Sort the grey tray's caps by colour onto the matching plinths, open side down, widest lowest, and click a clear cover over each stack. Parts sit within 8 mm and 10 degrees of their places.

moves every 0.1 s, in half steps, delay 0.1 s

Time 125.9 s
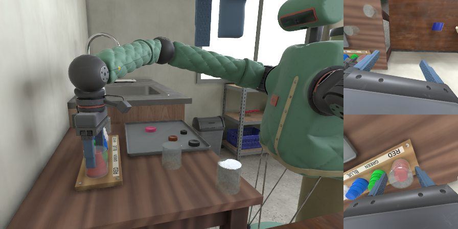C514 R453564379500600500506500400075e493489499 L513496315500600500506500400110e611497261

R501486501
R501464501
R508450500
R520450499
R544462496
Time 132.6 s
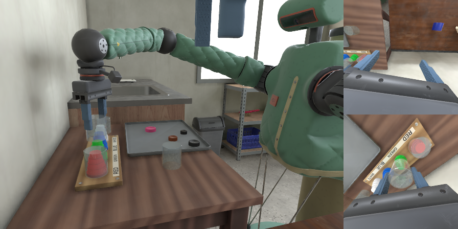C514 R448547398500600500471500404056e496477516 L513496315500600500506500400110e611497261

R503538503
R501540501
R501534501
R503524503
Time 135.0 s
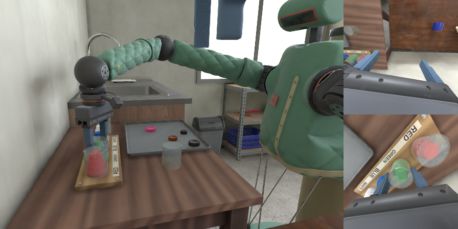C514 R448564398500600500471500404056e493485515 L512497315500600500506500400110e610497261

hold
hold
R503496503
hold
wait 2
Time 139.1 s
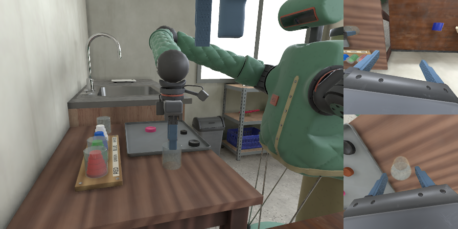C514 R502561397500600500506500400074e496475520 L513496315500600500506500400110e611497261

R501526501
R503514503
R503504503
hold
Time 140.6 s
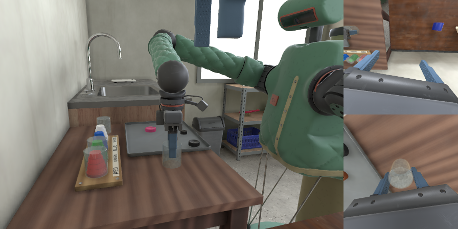C514 R502564397500600500506500400056e496477520 L512496315500600500506500400110e611497261

R468444514500506500500e508482512
R438444524500510500500e505490521
R415452531500514500500e503498524
R401460535500518500500e500506524
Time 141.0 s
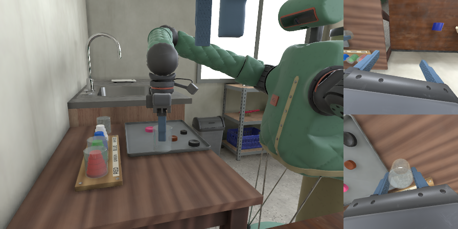C514 R493554401500600500500500400056e497473524 L513496315500600500506500400110e610497261

R399466538500518500500e500506518
R399470538500520500500
R394472539500520503500
R394476539500518503500
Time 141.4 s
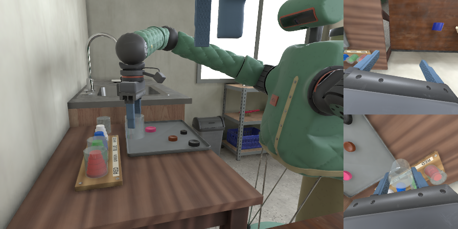C514 R471548408501600500486500401056e498473530 L513496315500600500506500400110e611497261

R397480536500518503500e494514495
R400488536500516500500e492516490
R411496533500514500500
R438508524
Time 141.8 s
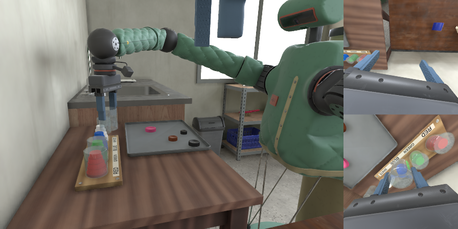C514 R449545415501600500474500403056e498475532 L513496315500600500506500400110e611497261

R470512513500504503500
R489508506
hold
hold
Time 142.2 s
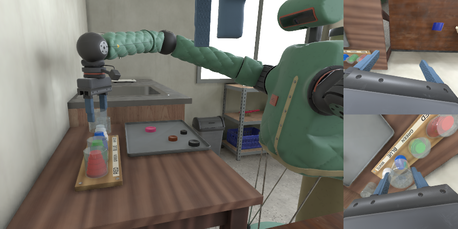C514 R443547418500600500471500404056e497477532 L513496315500600500506500400110e611497261

hold
R501510501
R501524501
R503538503
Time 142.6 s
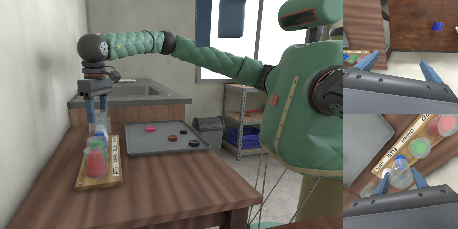C514 R443549418500600500472500404056e497478532 L513496315500600500506500400110e611497261

R503540503
R502534504
R500524503
R501518501
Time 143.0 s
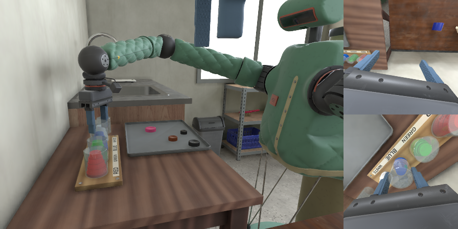C514 R443557418500600500472500404056e495482532 L512496315500600500506500400110e611497261

R503516500
R503514503e495512485
R503514503
R503512503
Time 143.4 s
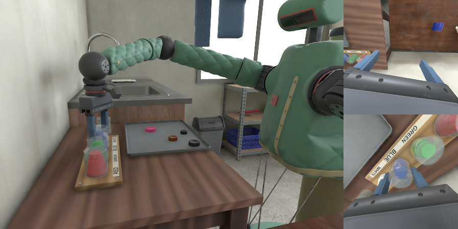C514 R443561418500600500472500404056e495484532 L513496315500600500506500400110e611498261

R501512501
R501506501
hold
hold
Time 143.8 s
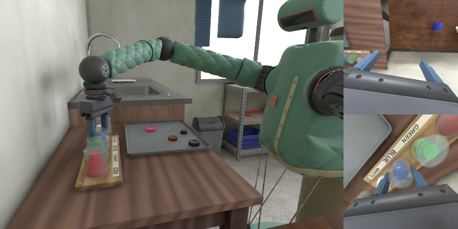C514 R443564418500600500472500404056e494485532 L512496315500600500506500400110e611497261

hold
R501504501
R501512501
R503516503
R503520503
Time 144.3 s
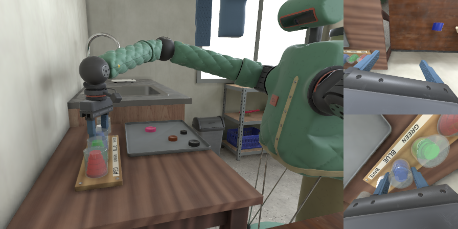C514 R443564418499600500472500404056e494485532 L513496315500600500506500400110e611497261

R501520501
R504518501
R504506501
R504494501
R504492501
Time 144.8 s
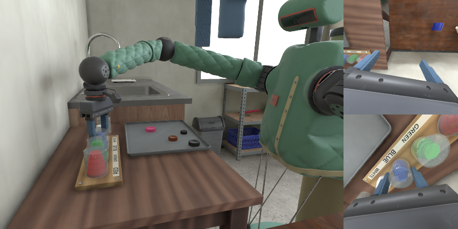C514 R442564418500600500471500404056e494486532 L513496315500600500506500400110e610497261

R504490501
hold
hold
R503496503
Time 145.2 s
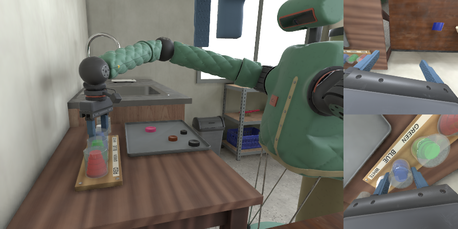C514 R442564418500600500471500404056e494485532 L512496315500600500506500400110e611498261

hold
hold
hold
hold
hold
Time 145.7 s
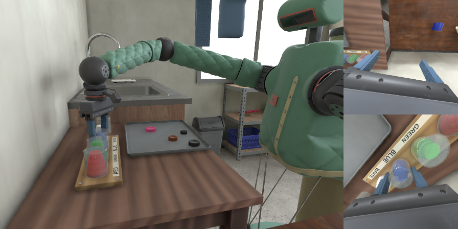C514 R442564418500600500471500404056e494485532 L513496315500600500506500400110e611497261

hold
hold
R501496501500500500518
hold
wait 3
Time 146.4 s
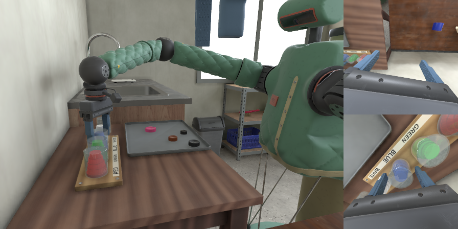C514 R442564418500600500471500404074e494485532 L513496315500600500506500400110e611497261

R503486503
R503466503
R503448506
R501440511500498500500
R495450533500494500500
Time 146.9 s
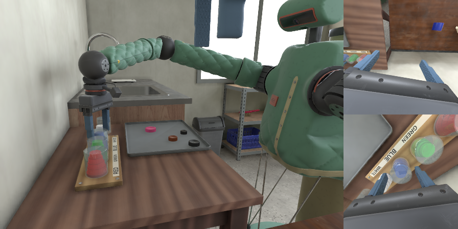C514 R443558418500600500471500404074e495483533 L512496315500600500506500400110e611497261

R486462563500490500500
R481476590500486500500e510504558
R477488606499482499500e512508567
R477496609500480500500
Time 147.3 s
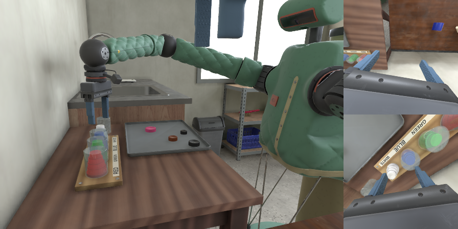C514 R440551429500600500478500402074e498480542 L512496315500600500506500400110e610497261

R476502607500480500500
R477506606500480500500
R477510606500480500500e514524559
R478514602500482500500e516522554
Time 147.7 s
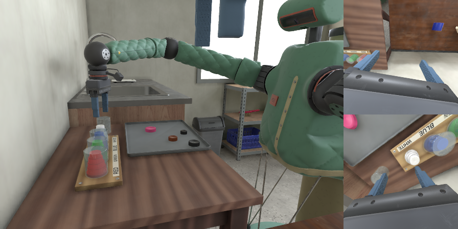C514 R435551451500600500493500400074e502483559 L513496315500600500506500400110e611497260

R481520593500484500500e512526546
R485524570500488500500e506526529
R492524541501492501500
R498516517
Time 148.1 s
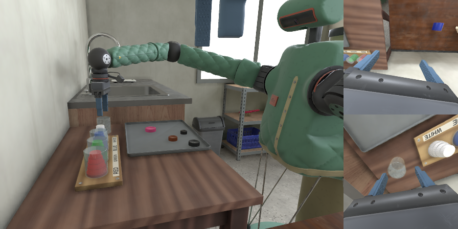C514 R430556471500600499505499400074e507488573 L513496316500600500506500400110e611498260

R502506504
hold
hold
R502500504
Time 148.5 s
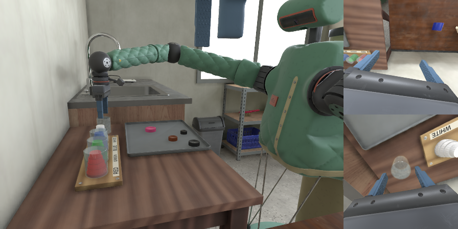C514 R430558472499600500506500400074e507488573 L513496315500600500506500400110e611498260

R501516501
R501532501
R501538501
R501532501
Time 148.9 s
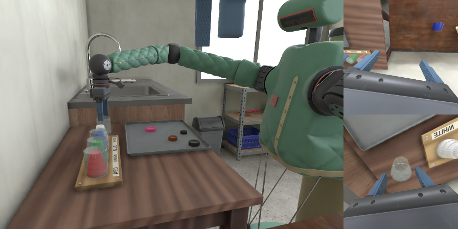C514 R430562472500600500506500400074e506490573 L513496315500600500506500400110e611498261

R501522501
R503512503
hold
hold
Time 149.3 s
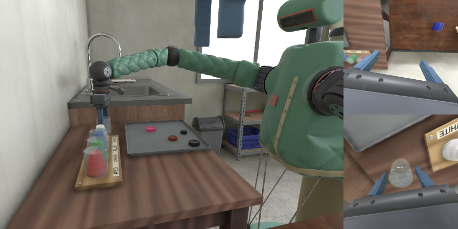C514 R430567472499600500506500400074e505493573 L513496315500600500506500400110e611498260

R501496501499500499469
hold
R501498501500500500500
hold
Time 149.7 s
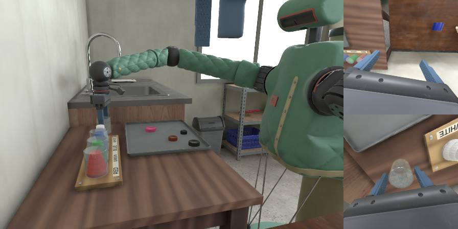C514 R430567472500600500506500400060e505493573 L513496315500600500506500400110e611498260

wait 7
R501498501
hold
hold
R501482501
R503462500
R505440486500506500500e495476476
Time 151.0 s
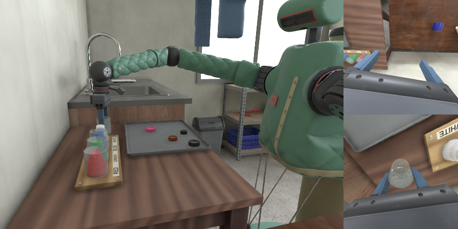C514 R430565472500600500506500400057e506491573 L512496315500600500506500400110e611498260

R510432466500512500500e491466462
R517430437500520500500
R521438420500526500500
R523446405500528500500
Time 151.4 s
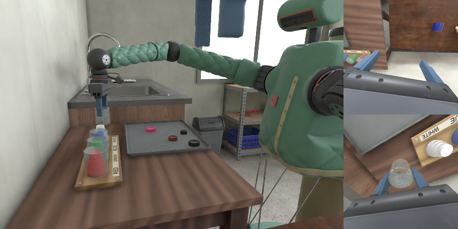C514 R431554465500600500498500400057e505485568 L513496315500600500506500400110e611498260

R522454404500528500500e477474418
R524470408500524500500e477480415
R523484418499520501500e479490425
R516504447499514501500
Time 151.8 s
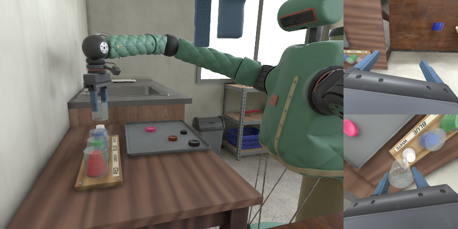C514 R436545443500600501477501403057e501478550 L512496315500600500506500400110e611498261

R507512474497508500500
R503512494
hold
hold
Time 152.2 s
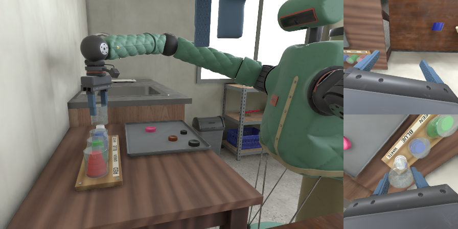C514 R437547437500600500471500404057e500479548 L512496316500600500506500400110e611497261

hold
hold
R503510503
R503526503
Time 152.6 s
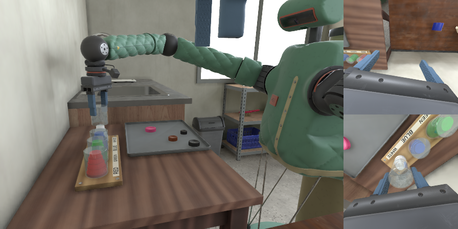C514 R438547437500600500472500404057e500479548 L513496315500600500506500400110e611498260

R503538503
R501540501
R501534501
R503526503
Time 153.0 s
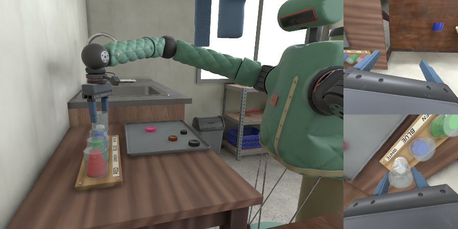C514 R438554437500600500472500404057e498483548 L512496315500600500506500400110e611497261

R503518503
R503516503e492510482
R501514501e492510482
R501514501
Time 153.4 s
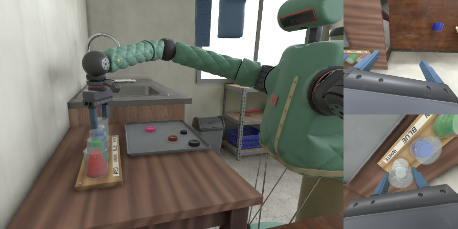C514 R438560437500600500472500404057e498485548 L513496315500600500506500400110e611498261

R501514501
R500512503
R501506501
hold
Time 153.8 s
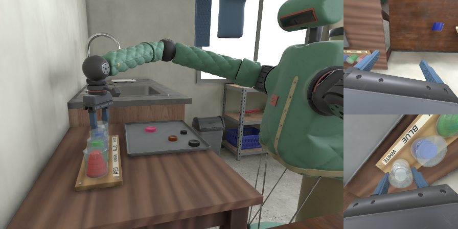C514 R437563437500600500472500404057e497486548 L513496315500600500506500400110e611497261

hold
R503498503
hold
R503504503
R501512501
